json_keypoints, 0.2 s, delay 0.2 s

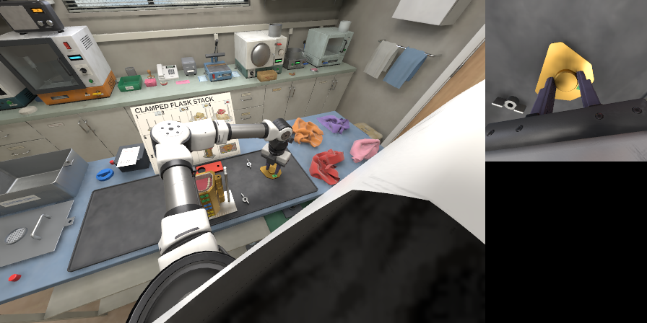R 546 -417 29, -1 0 -100, -94 -35 1, 35. Base. Camera 235 -44 610, 55 -37 -75, -56 -83 0
{"arm": {"points": [547.3, -417.6, 149.3, 572.1, -407.5, 29.2, 520.6, -426.9, 29.5]}, "base": [0.0, 0.0, 0.000]}

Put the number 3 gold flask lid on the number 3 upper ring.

{"arm": {"points": [547.9, -386.7, 217.5, 567.5, -378.6, 97.4, 526.5, -394.1, 97.6]}}
